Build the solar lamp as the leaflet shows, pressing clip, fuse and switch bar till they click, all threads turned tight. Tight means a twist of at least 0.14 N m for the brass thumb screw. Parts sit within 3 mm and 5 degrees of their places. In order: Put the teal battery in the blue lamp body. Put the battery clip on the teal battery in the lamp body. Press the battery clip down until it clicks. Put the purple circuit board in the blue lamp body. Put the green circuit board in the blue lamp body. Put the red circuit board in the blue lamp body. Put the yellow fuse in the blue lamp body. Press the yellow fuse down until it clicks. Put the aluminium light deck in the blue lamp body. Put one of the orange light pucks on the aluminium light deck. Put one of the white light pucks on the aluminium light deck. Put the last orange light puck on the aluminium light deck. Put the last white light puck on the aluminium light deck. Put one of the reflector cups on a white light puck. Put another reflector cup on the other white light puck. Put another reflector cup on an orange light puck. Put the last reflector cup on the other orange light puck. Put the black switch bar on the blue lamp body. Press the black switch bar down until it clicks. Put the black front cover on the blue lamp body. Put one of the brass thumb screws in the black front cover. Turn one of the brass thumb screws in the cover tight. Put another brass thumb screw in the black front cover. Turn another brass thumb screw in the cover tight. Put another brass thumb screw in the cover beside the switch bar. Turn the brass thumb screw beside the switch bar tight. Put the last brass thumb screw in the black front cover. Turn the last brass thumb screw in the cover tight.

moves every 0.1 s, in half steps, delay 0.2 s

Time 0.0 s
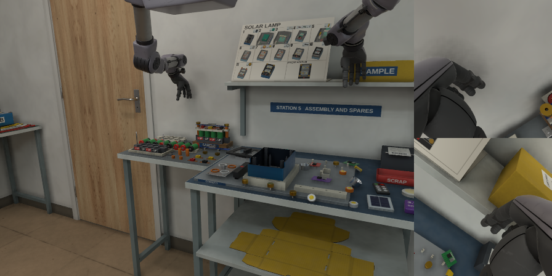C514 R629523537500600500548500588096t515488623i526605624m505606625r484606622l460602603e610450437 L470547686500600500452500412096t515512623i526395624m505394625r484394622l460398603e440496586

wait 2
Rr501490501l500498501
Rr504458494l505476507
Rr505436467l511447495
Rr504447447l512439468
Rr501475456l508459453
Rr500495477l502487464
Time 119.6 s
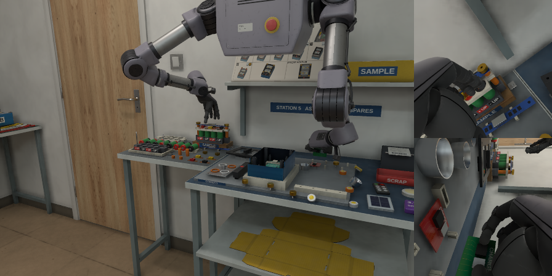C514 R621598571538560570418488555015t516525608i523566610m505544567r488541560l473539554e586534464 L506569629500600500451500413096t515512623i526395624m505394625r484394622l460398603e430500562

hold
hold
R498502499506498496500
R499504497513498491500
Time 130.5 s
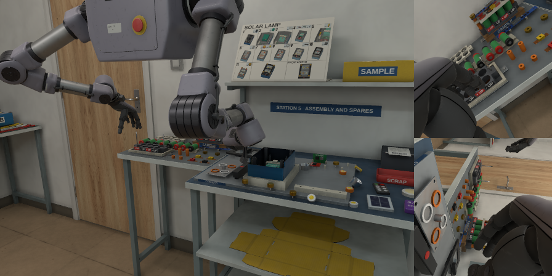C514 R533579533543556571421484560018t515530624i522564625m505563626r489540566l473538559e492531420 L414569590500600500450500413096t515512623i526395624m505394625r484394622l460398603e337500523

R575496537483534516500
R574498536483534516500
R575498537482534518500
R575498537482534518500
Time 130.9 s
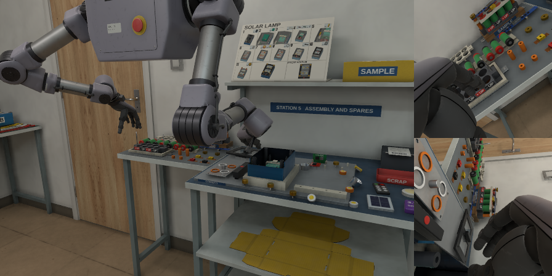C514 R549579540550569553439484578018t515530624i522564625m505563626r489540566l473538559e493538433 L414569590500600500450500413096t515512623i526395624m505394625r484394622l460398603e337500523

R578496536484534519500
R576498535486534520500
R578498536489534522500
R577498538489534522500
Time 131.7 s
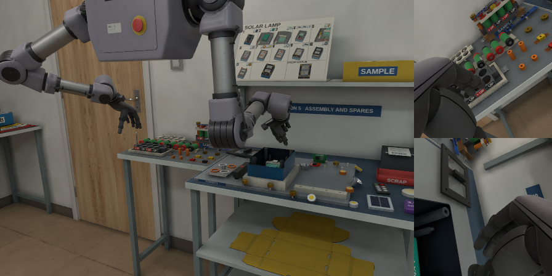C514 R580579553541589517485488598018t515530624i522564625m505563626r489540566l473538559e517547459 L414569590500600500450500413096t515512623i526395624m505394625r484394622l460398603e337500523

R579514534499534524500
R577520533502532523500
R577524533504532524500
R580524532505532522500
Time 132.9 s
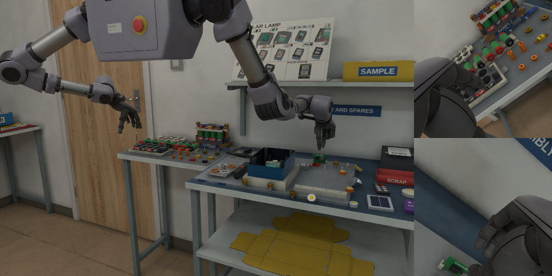C514 R621591571503600506549493587018t515530624i522564625m505563626r489540566l473538559e550534491 L414569590500600500450500413096t515512623i526395624m505394625r484394622l460398603e337500523

R500522500503500499500
R500542500
R496546498503500499500
R497532501
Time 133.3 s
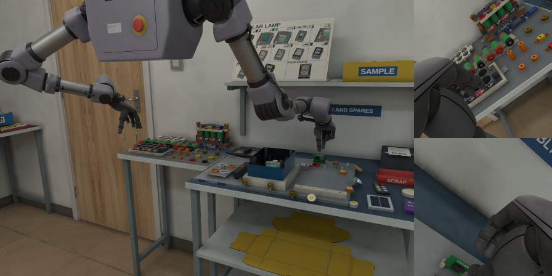C514 R621596571504600507549492587018t515530624i522564625m505563626r489540566l473538559e550534492 L414569590500600500450500413096t515512623i526395624m505394625r484394622l460398603e337500523

R500518500
hold
hold
Rt500502500i500499500m500498500
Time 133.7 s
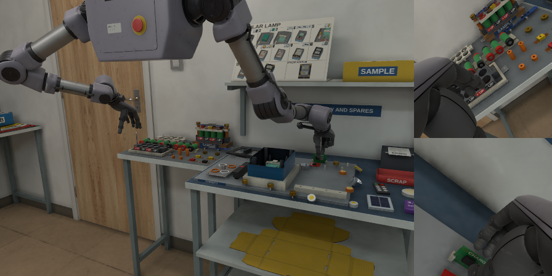C514 R621600571504600508548491587018t515530624i522564625m505563626r489540566l473538559e550533493 L414569590500600500450500413096t515512623i526395624m505394625r484394622l460398603e337500523

Rt500505500i500495500m500494500
Rt500505500
Rt500505500i500495500m500494500
Rt500505500i500495500m500494500
Rt500505500i500495500m500494500
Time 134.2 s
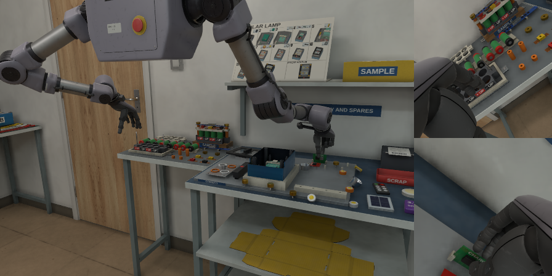C514 R621600571504600508548491587008t515535624i521559625m505557626r489540566l473538559e550533493 L414569590500600500450500413096t515512623i526395624m505394625r484394622l460398603e337500523

Rt500505500i500495500m500495500
Ri499494500m500499499
Rt501509496i500496498m500494496r500500499l500500499
Rt502518492i499493496m500490494r500500497l500500497
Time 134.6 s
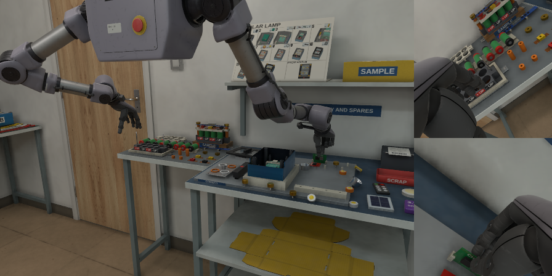C514 R621600571504600508548491587000t515539625i521554626m505553627r489540566l473538559e550533493 L414569590500600500450500413096t515512623i526395624m505394625r484394622l460398603e337500523

Rt503525488i499490494m500486492
Rt503523489m500485492r500500497
Rt503522490r500500497l500500498
Rl500500498
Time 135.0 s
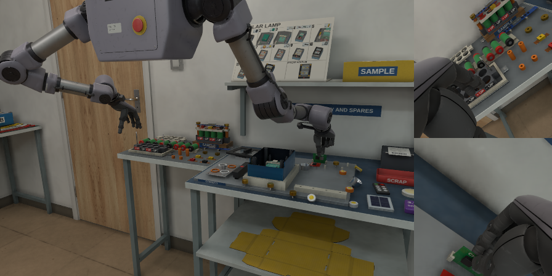C514 R621600571505600508548491587000t515542623i521553625m505554626r489540563l473538557e550533493 L414569590500600500450500413096t515512623i526395624m505394625r484394622l460398603e337500523

Rm500484491r500500497l500500498
R499496497r500501497l500500498
R499476497
R495452496r500501497l500501498
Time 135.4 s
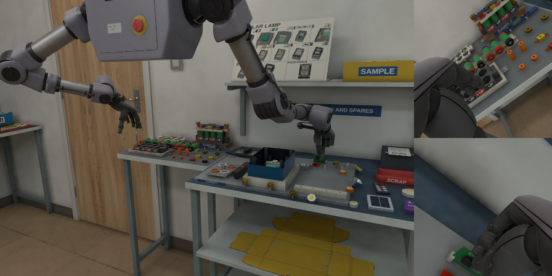C514 R621599571505600508548491587000t514542623i521553625m505554626r489541559l473538554e550533493 L414569590500600500450500413096t515512623i526395624m505394625r484394622l460398603e337500523

R483438489
R466438479
R441446462r500501499l500501498
R423456449497498501500
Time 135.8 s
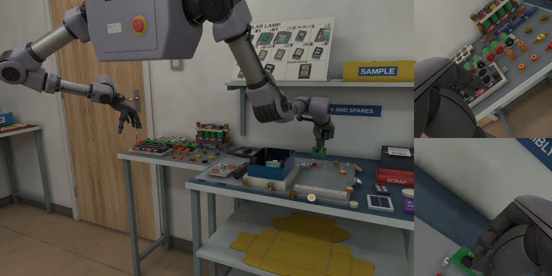C514 R618588569505600508548491587000t514542623i521553625m505553626r488542557l473539552e548537486 L414569590500600500450500413096t515512623i526395624m505394625r484394622l460398603e337500523

R411464441
R412464444
R412462444499500502500t504521491l500501500
R408464442
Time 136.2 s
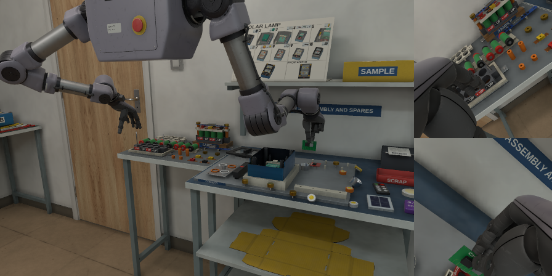C514 R601580558505600507548492587000t514542623i521553625m505553626r488543556l472540551e538543470 L414569590500600500450500413096t515512623i526395624m505394625r484394622l460398603e337500523

R406474441498500504500
R411486441
R409498440
R410512443
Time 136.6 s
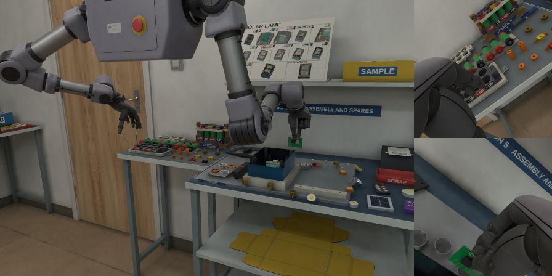C514 R582574545504600506548492587000t515542623i521553625m505553626r488543556l472540551e524546457 L414569590500600500450500413096t515512623i526395624m505394625r484394622l460398603e337500523

R418540449496500503500
R431566455
R441580462
R448576466
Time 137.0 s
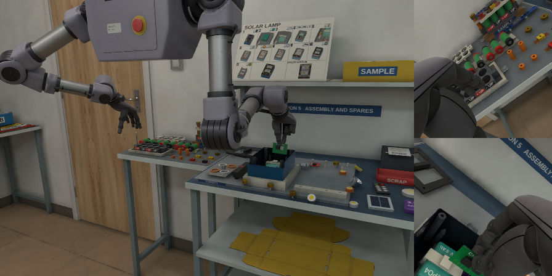C514 R566581534503600505549494587000t515542623i521553625m505553626r488543556l472541551e504545448 L414569590500600500450500413096t515512623i526395624m505394625r484394622l460398603e337500523

R466548479
R488518492
hold
hold
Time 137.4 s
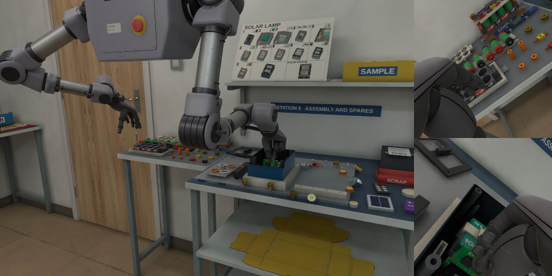C514 R558591529503600505548494587000t515542623i521553625m505553626r488543556l472541551e495543444 L414569590500600500450500413096t515512623i526395624m505394625r484394622l460398603e337500523

hold
hold
R502498501
R502498501m500484490
hold
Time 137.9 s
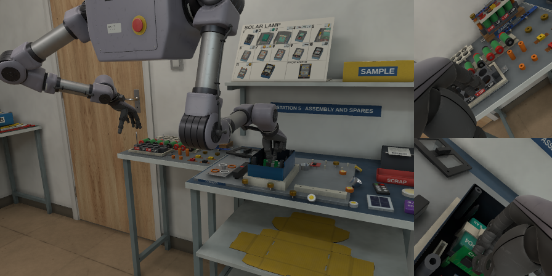C514 R559591530503600505548494587000t515542623i521553625m505553626r488543556l472541551e495543444 L414569590500600500450500413096t515512623i526395624m505394625r484394622l460398603e337500523

hold
R500502500502498496500
R498504499503496488500
R494506499505494485500
R494506499507494481500
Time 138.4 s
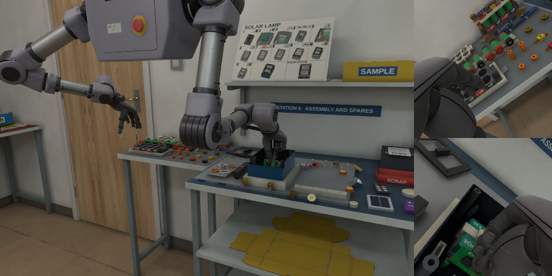C514 R559591530504600506547493588000t515542623i521553625m505553626r488543556l472541551e494542443 L414569590500600500450500413096t515512623i526395624m505394625r484394622l460398603e337500523

R496506498505496485500
hold
hold
hold
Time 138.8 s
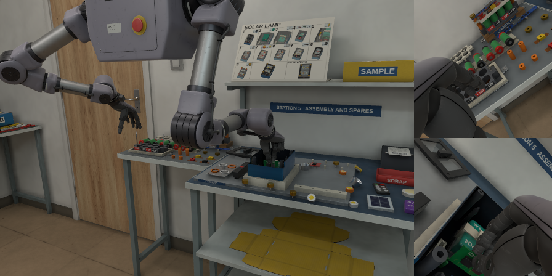C514 R558592530515598510543485589000t515542623i521553625m505553626r488543556l472541551e489541443 L414569590500600500450500413096t515512623i526395624m505394625r484394622l460398603e337500523

R500502500
R500504500
R500506500
R499504502
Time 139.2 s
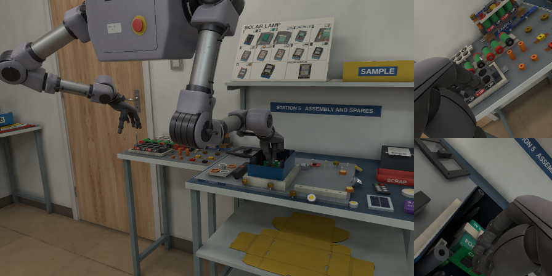C514 R558593530515598510543485589000t515542623i521553625m505553626r488543556l472541551e489541443 L414569590500600500450500413096t515512623i526395624m505394625r484394622l460398603e337500523

R499504502
R500506500503500504500
R501508498
R504510497504500506500t505520491m500483489
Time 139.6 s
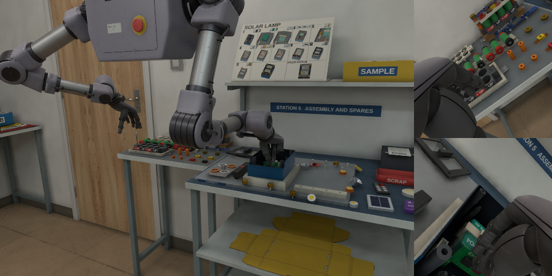C514 R558594530515598510543485589000t515542623i521553625m505553626r488543556l472541551e490541443 L414569590500600500450500413096t515512623i526395624m505394625r484394622l460398603e337500523

R503512499504500506500
R505512498504500506500
R504510497503500504500
R500512500
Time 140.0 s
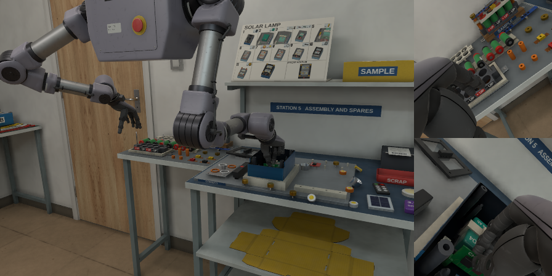C514 R559596530511599512544484588000t515541623i521553625m505553626r488543556l472541551e493541440 L414569590500600500450500413096t515512623i526395624m505394625r484394622l460398603e337500523

R500512500
R500512500
R500508500
hold
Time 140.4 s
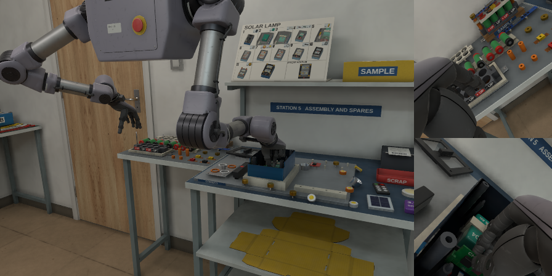C514 R559598529510599513544484588000t515541623i521553625m505553626r488543556l472541551e494541440 L414569590500600500450500413096t515512623i526395624m505394625r484394622l460398603e337500523

R500500500
hold
hold
hold
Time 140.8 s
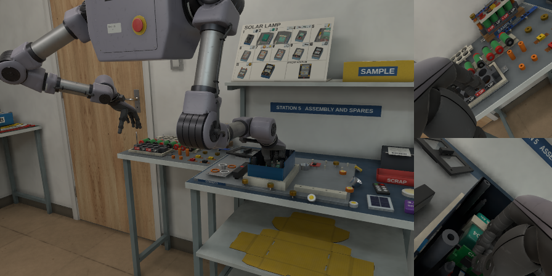C514 R559598529510599513544484588000t515541623i521553625m505553626r488543556l472541551e494541440 L414569590500600500450500413096t515512623i526395624m505394625r484394622l460398603e337500523

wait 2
Rt502512496i500494498m500490495
Rt500501500i500499500m500499500
Rt500499500i500501500m500501500
hold
Rt500499499i500501499m500501499
Rt500499500m500502500
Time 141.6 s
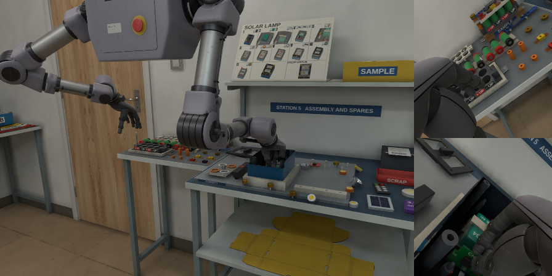C514 R559598529510599513544484588000t515540624i521555625m505554626r488543556l472541551e494541440 L414569590500600500450500413096t515512623i526395624m505394625r484394622l460398603e337500523

Rt500497500i500502500m500502500
Rm500502500
Ri500501500
hold
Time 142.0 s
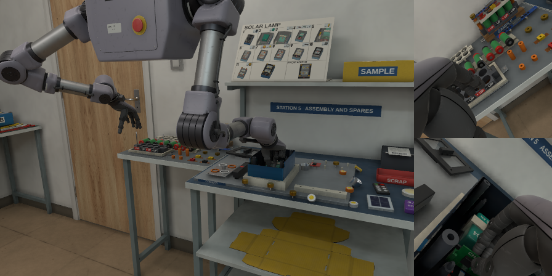C514 R559598529510599513544484588004t515538624i521556625m505556626r488543556l472541551e494541440 L414569590500600500450500413096t515512623i526395624m505394625r484394622l460398603e337500523

Rt500501500
Rt500501500
hold
hold
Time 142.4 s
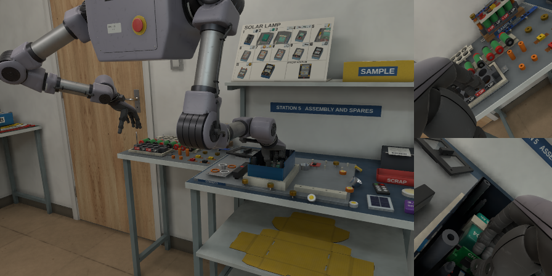C514 R559598529510599513544484588004t515538624i521556624m505557626r488543556l472541551e494541440 L414569590500600500450500413096t515512623i526395624m505394625r484394622l460398603e337500523

hold
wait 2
R500484500
R500466500
R500454500t500499500m500502500r500499503l500499503
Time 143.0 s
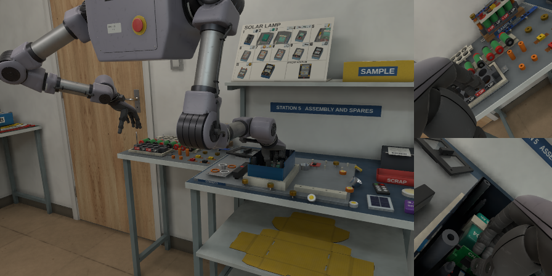C514 R559598529510599513544484588004t515538624i521556624m505557626r488543556l472541551e494541440 L414569590500600500450500413096t515512623i526395624m505394625r484394622l460398603e337500523

R498456499i500501501r500498506l500499504
R498472499t500498501m500501500r500497507l500499504
Rr500499506l500499504
Ri500501500r500500504l500499504
